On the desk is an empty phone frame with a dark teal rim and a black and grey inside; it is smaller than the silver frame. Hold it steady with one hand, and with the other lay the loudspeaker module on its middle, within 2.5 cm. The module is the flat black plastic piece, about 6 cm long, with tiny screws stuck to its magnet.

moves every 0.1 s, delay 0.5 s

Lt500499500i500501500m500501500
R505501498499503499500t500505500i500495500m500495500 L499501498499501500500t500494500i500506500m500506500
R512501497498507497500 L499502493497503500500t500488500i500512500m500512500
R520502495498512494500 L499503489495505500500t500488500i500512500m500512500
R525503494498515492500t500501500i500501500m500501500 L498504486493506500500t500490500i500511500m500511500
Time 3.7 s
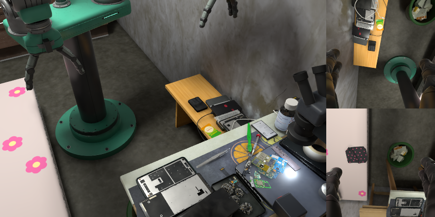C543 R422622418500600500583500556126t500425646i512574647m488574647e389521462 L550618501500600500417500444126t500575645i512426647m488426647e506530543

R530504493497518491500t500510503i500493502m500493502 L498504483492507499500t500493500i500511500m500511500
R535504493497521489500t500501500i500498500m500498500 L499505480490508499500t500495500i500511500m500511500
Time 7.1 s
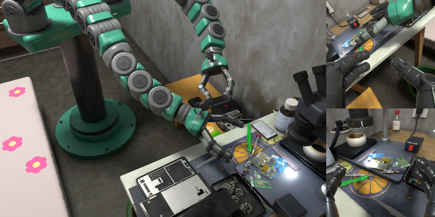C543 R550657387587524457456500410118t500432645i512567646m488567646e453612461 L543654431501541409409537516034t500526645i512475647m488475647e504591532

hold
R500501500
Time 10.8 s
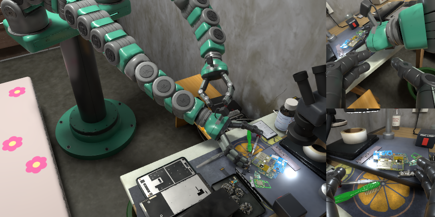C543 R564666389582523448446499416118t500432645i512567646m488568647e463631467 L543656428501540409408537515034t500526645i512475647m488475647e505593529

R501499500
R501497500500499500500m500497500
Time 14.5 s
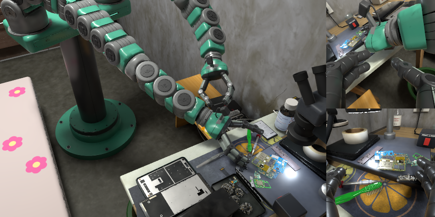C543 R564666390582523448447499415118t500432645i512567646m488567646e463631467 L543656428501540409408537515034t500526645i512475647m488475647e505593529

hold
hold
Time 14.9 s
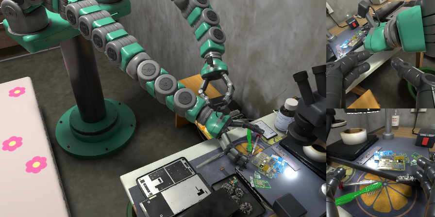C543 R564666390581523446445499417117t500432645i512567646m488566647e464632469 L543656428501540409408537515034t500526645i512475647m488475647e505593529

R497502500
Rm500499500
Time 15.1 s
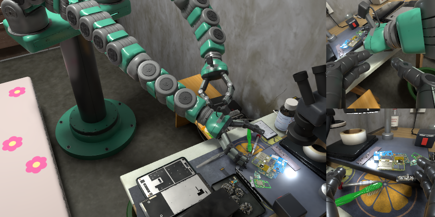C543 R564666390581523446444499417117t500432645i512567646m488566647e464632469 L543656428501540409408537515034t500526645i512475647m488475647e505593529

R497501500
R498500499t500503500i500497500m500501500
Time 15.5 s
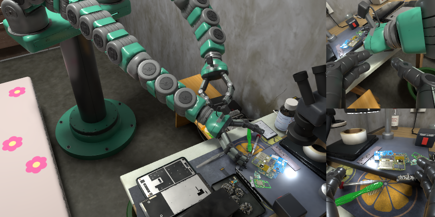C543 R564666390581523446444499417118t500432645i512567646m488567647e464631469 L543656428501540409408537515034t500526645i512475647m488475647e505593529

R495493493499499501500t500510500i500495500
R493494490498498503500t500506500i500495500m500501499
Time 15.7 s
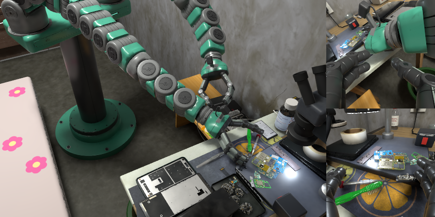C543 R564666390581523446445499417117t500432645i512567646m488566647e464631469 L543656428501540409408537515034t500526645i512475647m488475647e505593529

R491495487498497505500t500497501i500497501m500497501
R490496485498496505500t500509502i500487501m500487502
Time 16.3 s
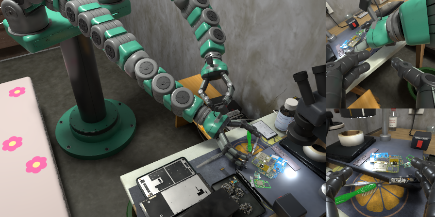C543 R562664387581524446445497416100t500444646i512557646m488567647e463628467 L543656428501540409408537515034t500526645i512475647m488475647e505593529

R492502488498496504500m500496500
R493503490499497503500t500510501i500492501m500493501
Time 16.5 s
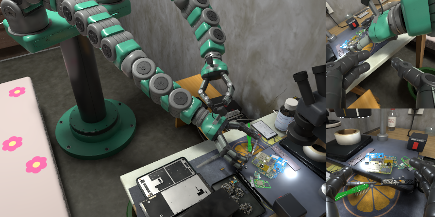C543 R560663384581526448447494415098t500443647i512553647m488563648e461624463 L543656428501540409408537515034t500526645i512475647m488475647e505593529

R494503493499498502500t500521500i500483500m500484501
R497505497t500501500i500499500m500499500
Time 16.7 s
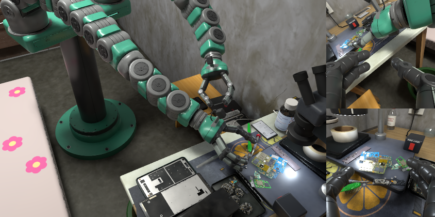C543 R558663381581528449450490414093t500445646i512551647m488559648e459622458 L543656428501540409408537515034t500526645i512475647m488475647e505593529

Rt500492499i500507499m500504499
R500502500 L500500500
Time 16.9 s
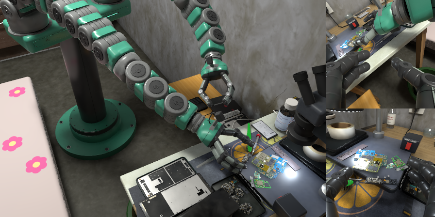C543 R556664378582530451452487413092t500445645i512553647m488555647e456621454 L543656428501540409408537515034t500526645i512475647m488475647e505593529

hold
R500501500t500498500i500502500
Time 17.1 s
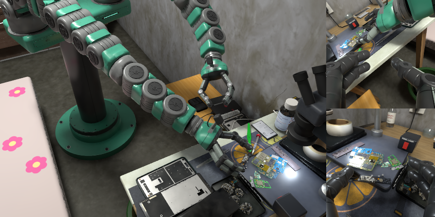C543 R554664376582531452454485412089t500447645i512552647m488554647e453622449 L543656428501540409408537515034t500526645i512475647m488475647e505593529

L500500500
hold
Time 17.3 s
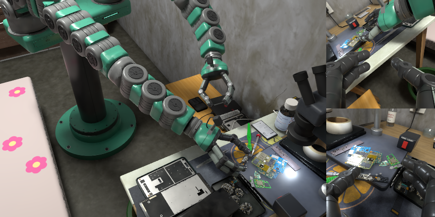C543 R554665375582531452455484412068t500458646i512543647m488546648e452623449 L543656428501540409408537515034t500526645i512475647m488475647e505593529

hold
R501503500500501500500
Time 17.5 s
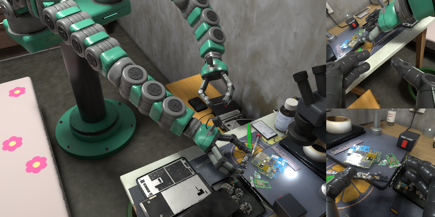C543 R554665375582531452455484412087t500447645i512551647m488552647e452623449 L543656428501540409408537515034t500526645i512475647m488475647e505593529

R502506501
R502507501500501499500
R501506500
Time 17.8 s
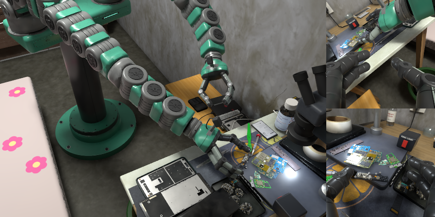C543 R554665375582531452455484412091t500445645i512553647m488553647e452623449 L543656428501540409408537515034t500526645i512475647m488475647e505593529

R500505499500501500500
R501502500499501500500
hold
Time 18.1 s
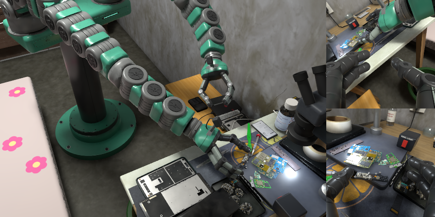C543 R554666375582532452455484412091t500445645i512553647m488553647e452624449 L543656428501540409408537515034t500526645i512475647m488475647e505593529

hold
hold
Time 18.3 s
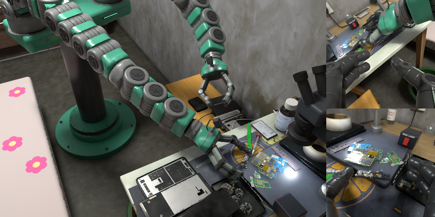C543 R554667376582532452455484412091t500445645i512553647m488553647e453626449 L543656428501540409408537515034t500526645i512475647m488475647e505592529

R500500500t500505500i500497500m500497500
Rt500510500i500492500m500491500
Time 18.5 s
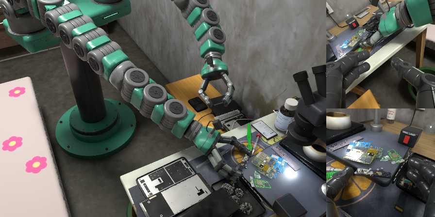C543 R554669376582531451454485413091t500445645i512553647m488553647e453627450 L543656428501540409408537515034t500526645i512475647m488475647e505592529

Rt500512500i500488500m500488500
R500500500t500507500i500495500m500495500
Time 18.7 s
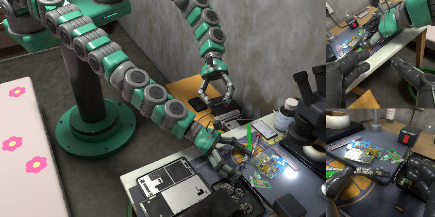C543 R554669375581531451453484413091t500445645i512553647m488553647e453628450 L543656428501540409408537515034t500526645i512475647m488475647e505593529

Rt500519498i500486499m500487499
Rt500494500i500498500m500498500
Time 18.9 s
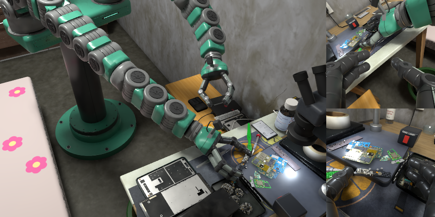C543 R554669376581531451453484413090t500445645i512553647m488553647e453628450 L543656428501540409408537515034t500526645i512475647m488475647e505593529

Rt500497500i500498500m500498500
Rt500501500i500499500m500499500
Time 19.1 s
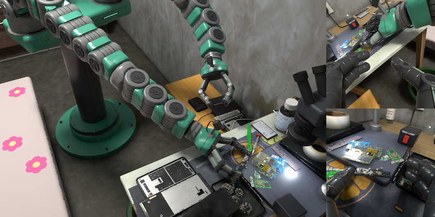C543 R554669376581531451453484413081t500451645i512549647m488548647e453628450 L543656428501540409408537515034t500526645i512475647m488475647e505593529

Rt500502500i500501500m500501500
R500500500
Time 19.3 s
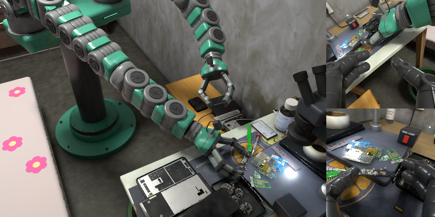C543 R554669375581531451453484413071t500456645i512544647m488544647e453628450 L543656428501540409408537515034t500526645i512475647m488475647e505593529

R499501499t500499500
hold
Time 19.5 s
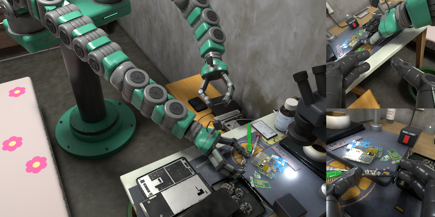C543 R554669375581531451453484413063t500459645i512539646m488539646e453628450 L543656428501540409408537515034t500526645i512475647m488475647e505593529

Re496502497
R499501500
hold
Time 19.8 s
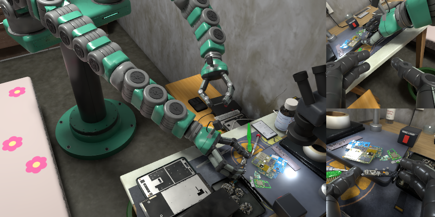C543 R554669375581531451453484413064t500459645i512540646m488540646e453628450 L543656428501540409408537515034t500526645i512475647m488475647e505593529

R500501500
hold
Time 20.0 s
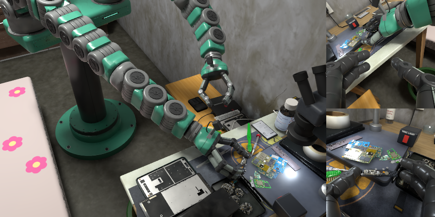C543 R554669375581531451453484413065t500458645i512541646m488540646e453628450 L543656428501540409408537515034t500526645i512475647m488475647e505593529

R500500500 L500500500
hold
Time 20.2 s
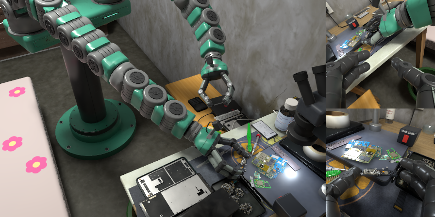C543 R554669375581531450453484413066t500457645i512541646m488540646e452628449 L543656428501540409408537515034t500526645i512475647m488475647e505593529

R500500500
L500500500
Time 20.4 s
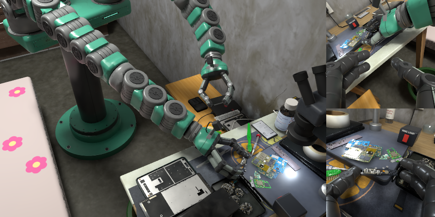C543 R554670375581531451453484413066t500457645i512541646m488540646e451629449 L543656428501540409408537515034t500526645i512475647m488475647e505593529

Rt500501500
R500500500500499500500
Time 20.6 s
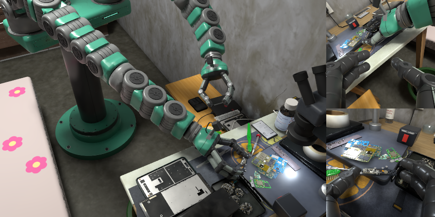C543 R554670375581531451453484413066t500457645i512541646m488540646e451629449 L543656428501540409408537515034t500526645i512475647m488475647e505593529

R499500500500498499500
R499500500500496499500
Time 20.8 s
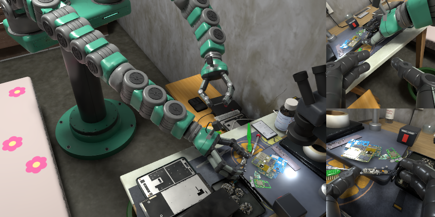C543 R554670375581531451453484413066t500457645i512541646m488540646e451629449 L543656428501540409408537515034t500526645i512475647m488475647e505593529

R499501499500496499500 L500500500
R500501500499496499500
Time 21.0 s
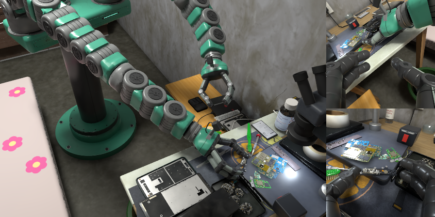C543 R554670375581531451453484413066t500457645i512541646m488540646e451629449 L543656428501540409408537515034t500526645i512475647m488475647e505592529

hold
R500502500500499500500 L500500500
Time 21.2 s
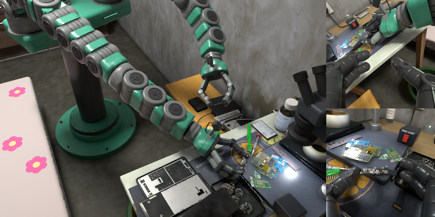C543 R554670375582531451454484413066t500458645i512541646m488541646e451629448 L543656428501540409408537515034t500526645i512475647m488475647e505593529

hold
R500501499t500506500i500494500m500495500
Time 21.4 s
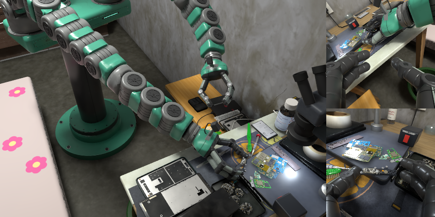C543 R554669375583530454457484411065t500458645i512541646m488541646e450629448 L543656428501540409408537515034t500526645i512475647m488475647e505592529

Rt500510500i500490500 L500500500
Rt500505500i500495500m500495500
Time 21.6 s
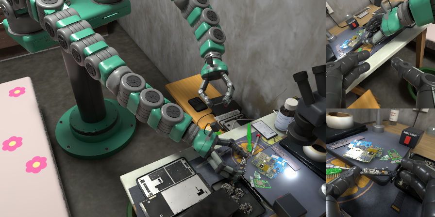C543 R553669375585529455458484410065t500458645i512541646m488541646e450631447 L543656428501540409408537515034t500526645i512475647m488475647e505592529

Rt500498500i500495500m500499500
Rt500502500i500499500m500498500
